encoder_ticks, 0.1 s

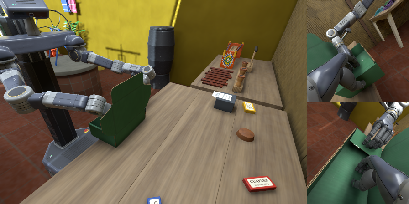R joints 10 82 -82 32 113 -73 -70, 634 -39 798, 0 -1 -100, 7 100 -1, 30, tips 15 23 125, 21 67 125, 4 68 125, -12 69 121, -27 72 109. L joints 19 75 -56 32 110 -91 -86, 608 94 848, -3 -33 -94, 9 94 -33, 51, tips 15 -14 124, 21 -78 126, 4 -82 125, -12 -75 122, -28 -77 109. Torso joints 437. Base. Camera 1079 -469 1334, -41 74 -53, 87 49 1
2160,2982,1119,2410,3333,1216,1246,30,15,23,125,21,67,125,4,68,125,-12,69,121,-27,72,109,2266,2905,1413,2414,3298,1010,1074,51,15,-14,124,21,-78,126,4,-82,125,-12,-75,122,-28,-77,109,437,0,0,2048

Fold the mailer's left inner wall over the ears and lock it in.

2159,2969,1121,2401,3335,1220,1232,28,15,25,125,21,68,125,4,68,125,-13,69,121,-28,72,109,2258,2924,1382,2436,3253,1020,1107,31,15,-23,123,21,-76,125,4,-79,124,-12,-75,122,-28,-77,109,436,0,0,2048
